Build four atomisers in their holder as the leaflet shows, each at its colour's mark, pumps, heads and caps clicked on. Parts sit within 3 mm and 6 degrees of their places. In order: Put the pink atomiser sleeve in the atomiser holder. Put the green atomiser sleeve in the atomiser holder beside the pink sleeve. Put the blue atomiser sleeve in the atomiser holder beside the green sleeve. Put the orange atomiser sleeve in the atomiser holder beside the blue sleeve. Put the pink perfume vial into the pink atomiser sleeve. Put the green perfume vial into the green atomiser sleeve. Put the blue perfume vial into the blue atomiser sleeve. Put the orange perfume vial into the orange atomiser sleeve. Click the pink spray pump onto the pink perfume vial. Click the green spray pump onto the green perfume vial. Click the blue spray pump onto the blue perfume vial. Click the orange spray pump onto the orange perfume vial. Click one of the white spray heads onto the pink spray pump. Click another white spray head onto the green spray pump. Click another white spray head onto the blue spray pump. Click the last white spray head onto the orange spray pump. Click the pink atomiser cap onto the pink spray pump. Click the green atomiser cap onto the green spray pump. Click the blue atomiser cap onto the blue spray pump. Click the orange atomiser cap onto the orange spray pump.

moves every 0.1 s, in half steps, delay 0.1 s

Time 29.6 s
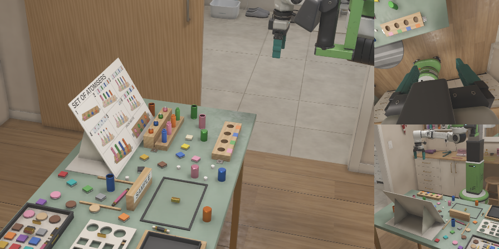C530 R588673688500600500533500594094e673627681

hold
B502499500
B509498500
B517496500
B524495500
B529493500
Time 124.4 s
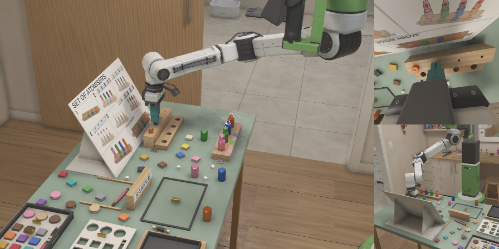C530 R473734668500600500527500596003e558661675

R504444500
R514442498
R530444498
R558454499e553484543
R585466496e574490551
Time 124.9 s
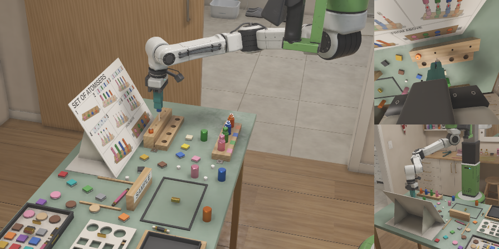C530 R480720668499600500527500596003e565656683

R600478494
R603486493
R606490494
R606492494e593508530
R606494494e591504524
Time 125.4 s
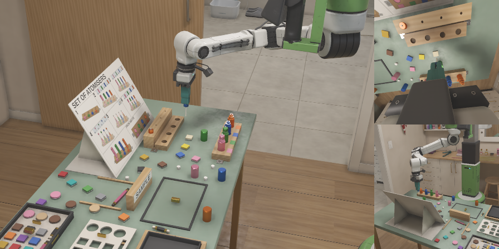C530 R507715666499600500527500596003e590658693

R606494494e593504519
R606494494e595504514
R602494494e593504508
R589500495e584504503
R572506495
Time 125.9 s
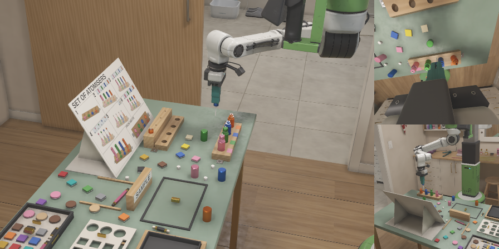C530 R534714665499600500527500596003e614659696

R549512497
R528514499
R511508500
hold
hold
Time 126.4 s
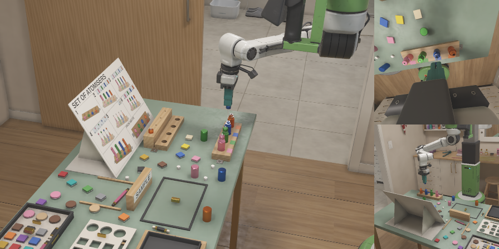C530 R541716664500600500527500596003e621660696

R504508498
R506516498
R504520498
R502524499
R500530500
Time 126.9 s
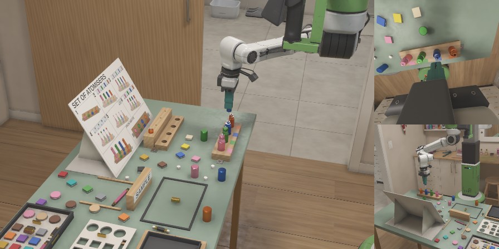C530 R542721664500600500527500596003e622663695

R501534502
R501538502
R500536500
R499530498
R502522499
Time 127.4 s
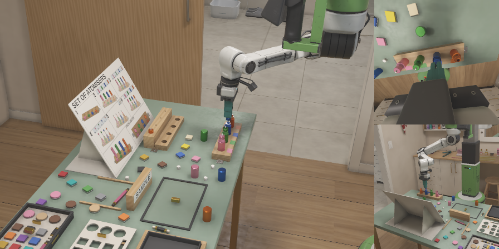C530 R542730664500600500527500596003e623668693

R500510500501500502500
hold
hold
R501498497
R502490499
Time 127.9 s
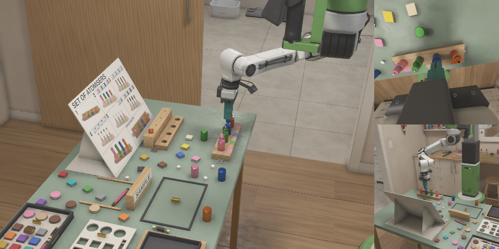C530 R542731664499600500527500596003e623668692

R500490500
R500494500
R500500500
R500506500
R500510500
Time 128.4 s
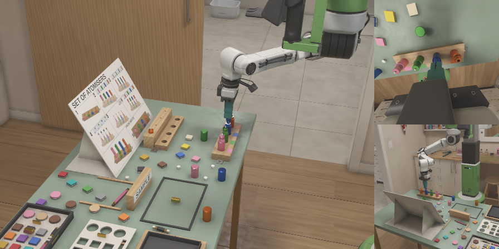C530 R542730664499600500527500596003e624668692

R500510500
R500506500
hold
hold
R500506500
R500512500e498498501
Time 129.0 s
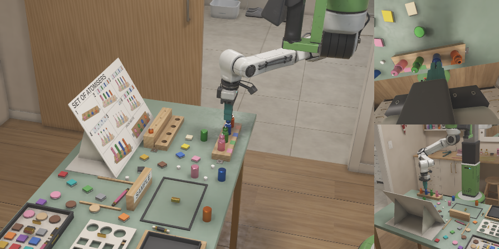C530 R542732664499600500527500596003e624669692

R500514500
R502516499
R502518499
R502514499
R502506499
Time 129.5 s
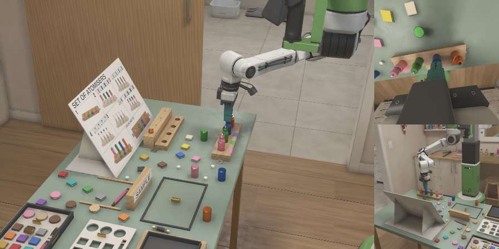C530 R542733664499600500527500596003e623668692

R502498499
R500492500
R500490500
hold
hold
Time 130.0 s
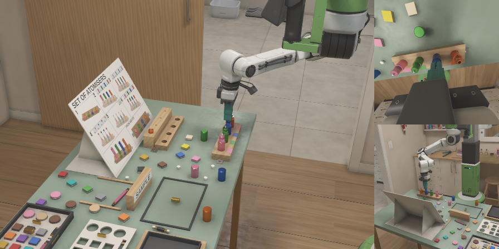C530 R542731664499600500527500596003e623668692

hold
R500504500
R500508500
hold
hold
hold
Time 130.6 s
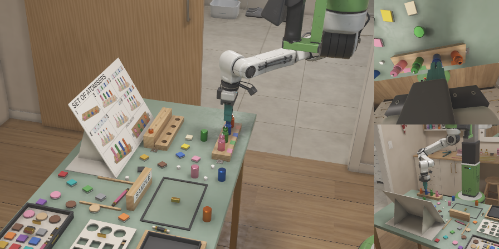C530 R542732664499600500527500596003e624668692

R500500500500500500522
hold
hold
hold
hold
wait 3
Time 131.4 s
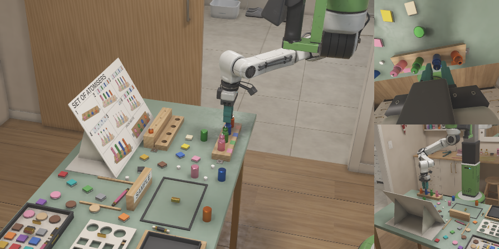C530 R542732664499600500527500596025e623668692

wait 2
R497484499
R490470498500500500503
R463468494
R431478490
R407488485
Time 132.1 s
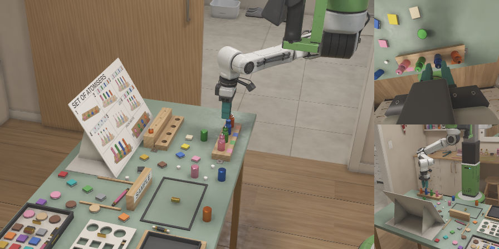C530 R536727664499600500527500596025e615667694

R397496483e393496493
R393502483500500500500e392494487
R392504485e394494480
R391504483e397494472
R391502483e399492467
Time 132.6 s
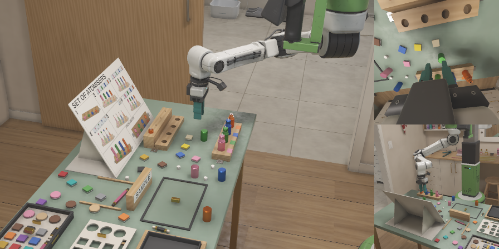C530 R508727660500600500527500596028e586665689

R393504485e401490462
R393506485e405488456
R394508486e406488447
R399514487e412490442
R420528491e429498445
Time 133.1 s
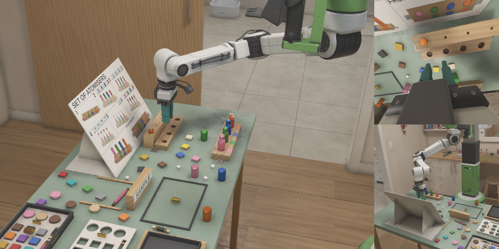C530 R479729655500600499527500596028e559662676

R443536494
R471536497
R490530502
R499518503
hold
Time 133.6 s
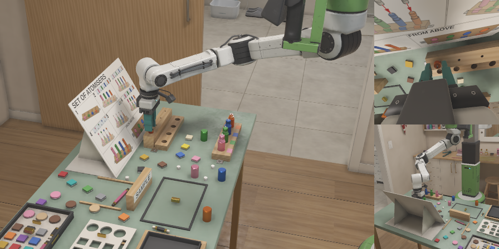C530 R469737654500600500527500596028e553665669

hold
hold
R501498502500500500473
hold
hold
hold
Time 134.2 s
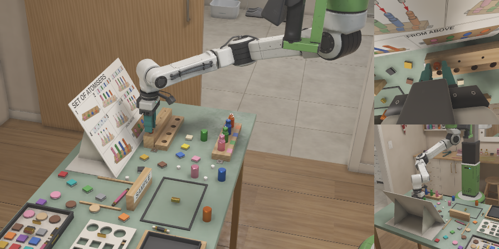C530 R469738654500600500527500596022e553665669

hold
R502500499
hold
hold
R500500500
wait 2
R500484500
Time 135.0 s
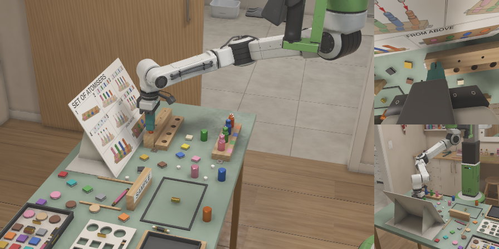C530 R469737654500600500527500596003e553665669

R500466500
R500450500
R502442499e498468516
R510436504
R525436509
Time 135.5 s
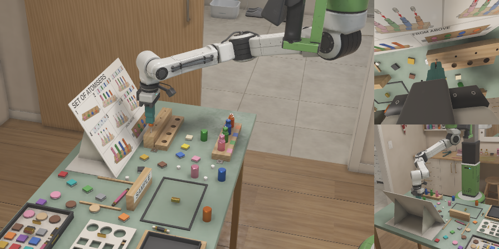C530 R469726654499600500527500596003e554659673

R555446518
R581460526
R597476533e586500559
R601488533e590502553
R601494533e593506545
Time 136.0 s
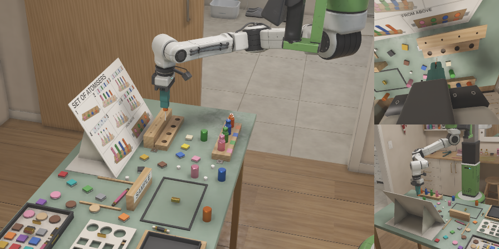C530 R488715660499600500527500596003e573657687

R601496533e594508538
R604498534e598510532
R604498534e603506528
R603498532e603502522
R603498532e604502514
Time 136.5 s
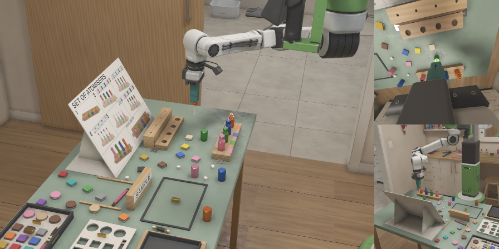C530 R515714669499600500527500596003e601659695

R601498533e606500509
R598500532
R588504528
R571508524
R547512515
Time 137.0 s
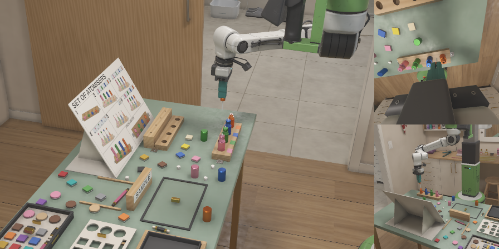C530 R541714677499600500527500596003e627660695

R527514508
hold
R503502501
hold
hold
R502508499
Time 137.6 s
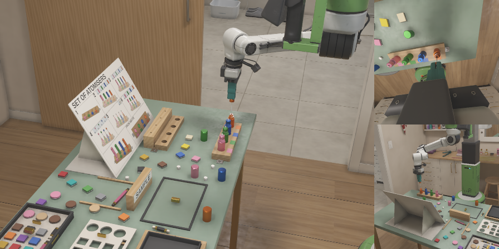C530 R546716679500600500527500596003e630661694

R504516498
R504522498
R502526499
R500530500
R500534500
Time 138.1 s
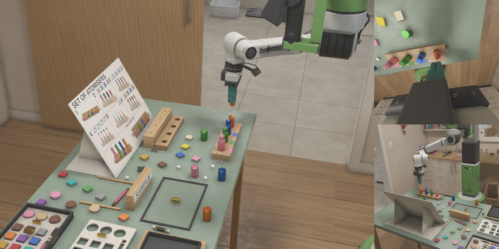C530 R546722678500600500527500596003e631664693

R500536500
R500536500e502512495
R500528500
R500520500
hold
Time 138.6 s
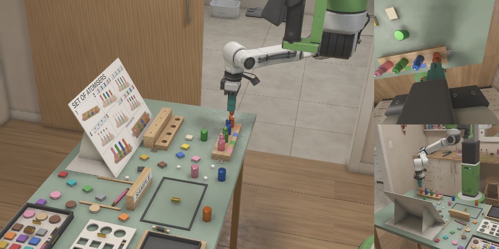C530 R546731679500600500527500596003e631668691

R502502499
hold
R500500500
hold
R500506500
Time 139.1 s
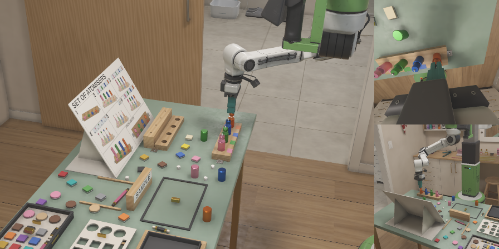C530 R546732679500600500527500596003e631668691

R500512500
R500514500
R502516499
R501518497500500500500
R501514497
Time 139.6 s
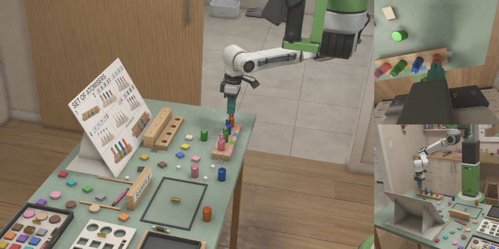C530 R546733679499600500527500596003e631669691

R501506497
R502496499
R502492499
R502490499
hold
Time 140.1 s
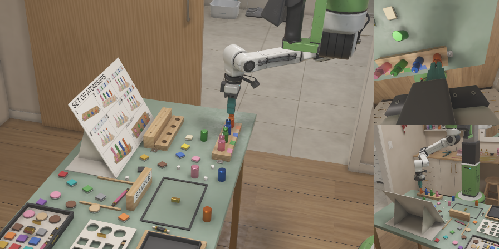C530 R546732678499600500527500596003e632668691

R500496500
hold
hold
R500504500
R500508500
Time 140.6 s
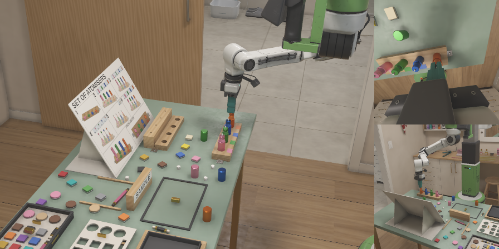C530 R546731679499600500527500596003e632668691

R500508500
hold
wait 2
R500498500500500500522
hold
hold
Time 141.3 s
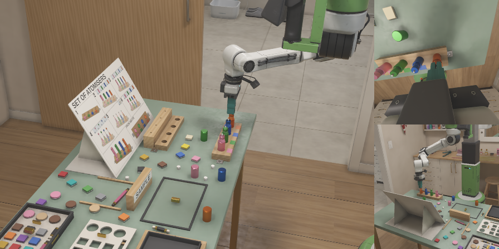C530 R546732679499600500527500596003e631669691

hold
hold
hold
hold
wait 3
R499484498500502500500
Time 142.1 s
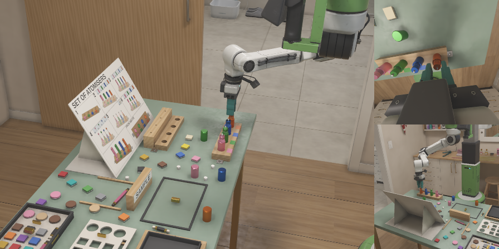C530 R546732679499600500527500596025e631669691

R495468493500506500500
R475464478500516500500
R454472459500524500500
R437488444500530500500e424518500
R430502438500534500500e414524493
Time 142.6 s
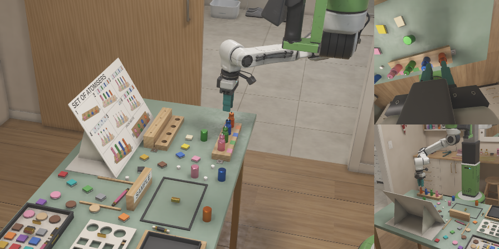C530 R539725672499600500540500592025e621670692

R427512435500534500500e410534484
R427514435500534500500e410534477
R427516435500534500500e412532472
R425516436501536502500e414530467
R427516435501536502500e415528464
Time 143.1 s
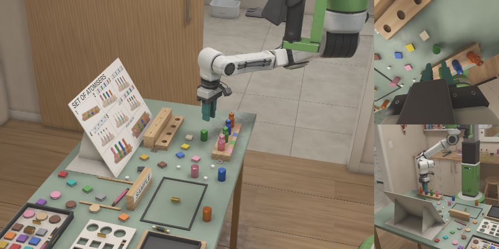C530 R519729655500600500567500574025e596678686

R427514435498534501500e418524461
R427514435498534501500e418520456
R427516435501534502500e421516451
R427516435501534502500e423512448
R427514435501534502500e424508445
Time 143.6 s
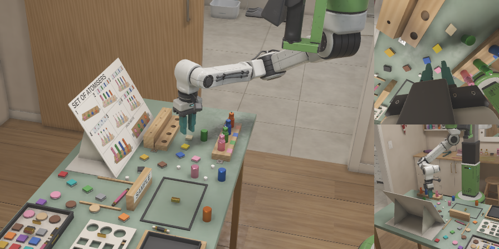C530 R499733638500600500588500548025e574683673

R427516435499534503500e426504443
R426516434499534503500e428500439
R425514436500534500500e430496437
R425514436500534500500e430492432
R425514436501534502500e433486429
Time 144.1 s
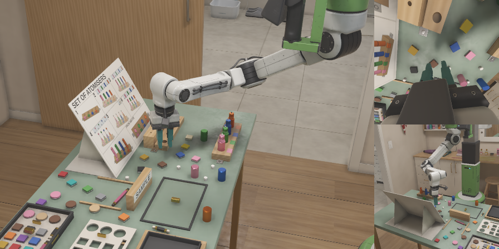C530 R479738620501600500598499518025e554682656

R425514436501534502500e437482424
R425516436499534503500e440480419
R428516437499534503500e442476414
R435518445501532502500e448472413
R444520454501526502500
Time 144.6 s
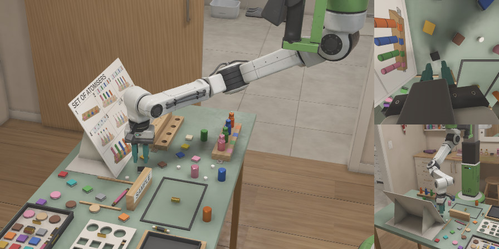C530 R460743603501600500599499486025e537676633

R460518472500518504500
R478516483499512503500
R490510496
R496502500501502502500
hold
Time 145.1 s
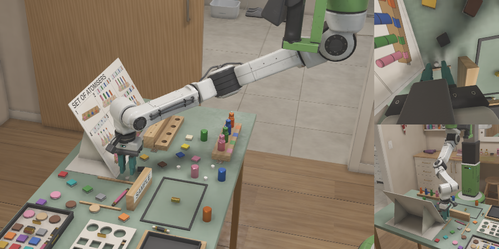C530 R453747597501600500596499473025e533674623

hold
R500512500
R500526500
R500530500
R500522500
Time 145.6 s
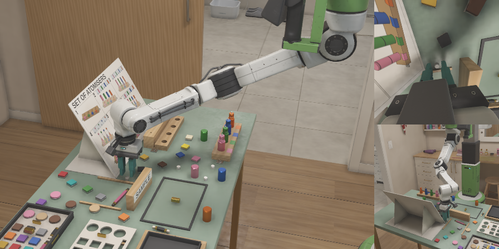C530 R453751597500600500596500473025e533675620

R500512500
hold
hold
hold
R500500500500500500476
hold
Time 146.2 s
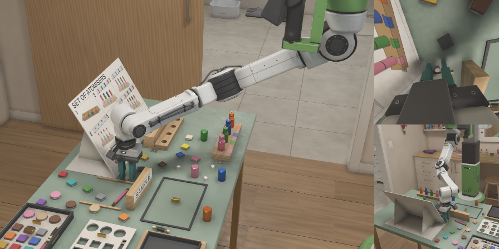C530 R453753597500600500596500473025e533675619

hold
hold
hold
hold
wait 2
R505482502500496500500
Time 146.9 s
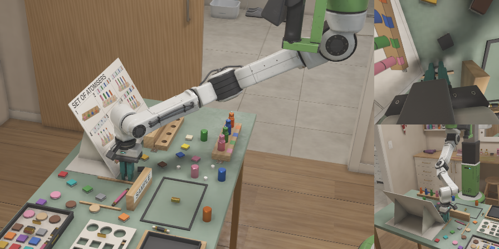C530 R453753597500600500596500473012e533675619

R514464507500490500500
R538458518500478500500e527514578
R561460531500468500500e542524598
R575464538499464498500e552528597
R580470540499464498500e556526585
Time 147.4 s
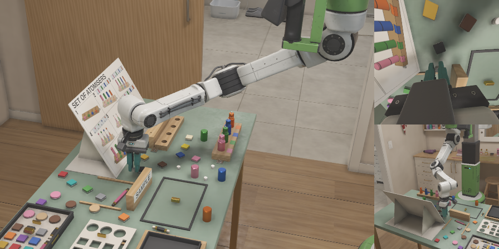C530 R462744602499600500600501491012e542680640

R582474539501464497500e559522577
R582476539501462497500
R582476539499462498500
R583474541499462498500
R583476541501462497500e561504561
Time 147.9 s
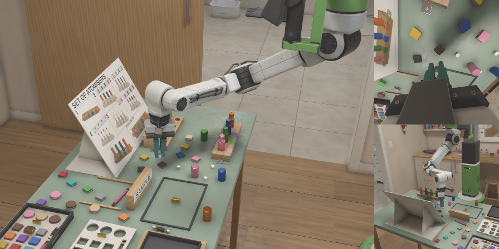C530 R484737612499600500597501525012e559686659

R581476542501464497500e559494562
R581476542501464497500e555470572
R582476539501462497500e557464572
R583476541501462497500e558456571
R581476542499462498500e559448568
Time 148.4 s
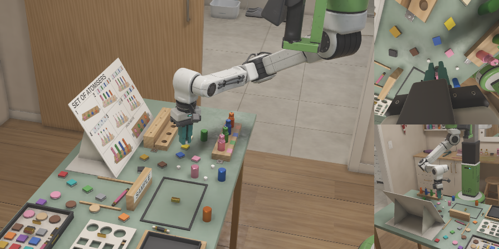C530 R505730623499600500583501556012e575679677

R581476542499462498500e565452561
R583478541499464498500e571464550
R579482538501466497500
R571488535501468497500
R552500526499474498500
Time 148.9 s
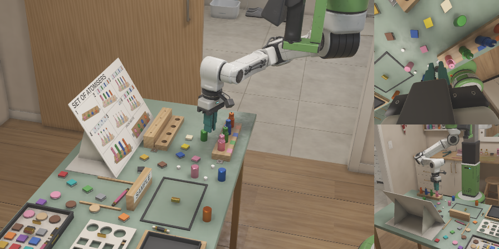C530 R527724634499600500560500580012e594670690

R531508517499484498500
R514506507
R503502503500498500500
hold
hold
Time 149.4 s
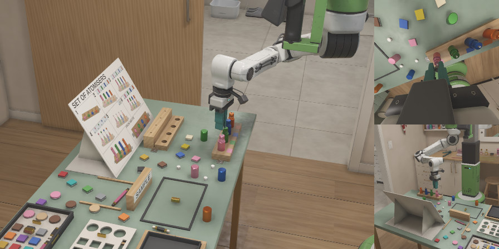C530 R533725637500600500551501586012e599669691

R504510498
R505520496
R505526496
R501526497
R500522500
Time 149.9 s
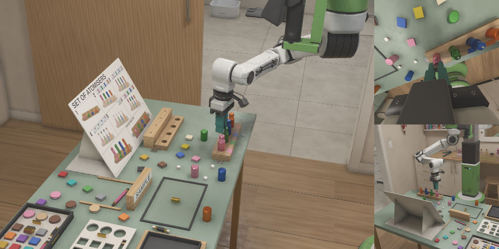C530 R533730636500600500551500586012e600672690

R501518502
R503516501
hold
R502506499
hold
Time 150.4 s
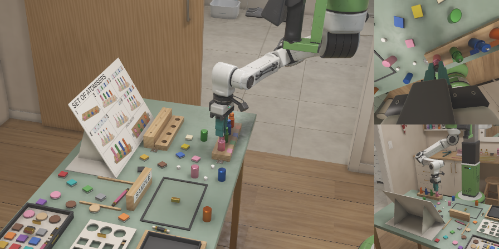C530 R533732636499600500551501586012e601673690

hold
R502502499
R500496500
R500492500
R500490500
hold
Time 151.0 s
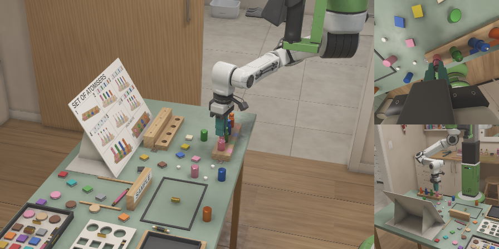C530 R533731636500600500551501586012e601672690

hold
R500498500
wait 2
R500504500
R500508500
hold
R502502499
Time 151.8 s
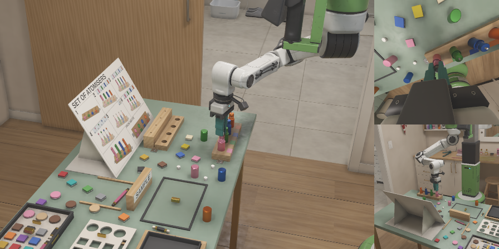C530 R533732636500600500551500586012e601673690

hold
hold
R500500500500500500513
hold
hold
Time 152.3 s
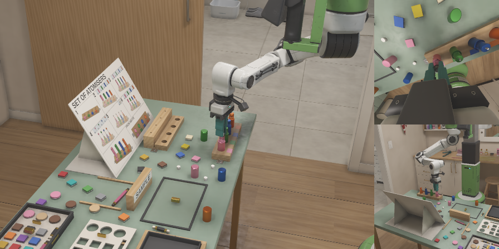C530 R533732636499600500551501586016e601673690

hold
hold
hold
R500484500
R498468496500498500500
R493470479500494500500e473484503
